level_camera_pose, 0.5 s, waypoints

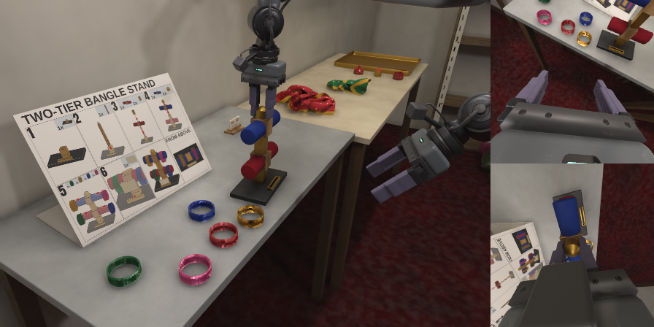R 44 316 864, 0 100 0, 89 0 -45, 29. L 263 370 625, -71 69 13, 19 1 98, 88. Base. Camera 532, 0 47 88, 100 -1 0
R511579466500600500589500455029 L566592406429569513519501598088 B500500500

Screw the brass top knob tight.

R511579466500600500501500400000
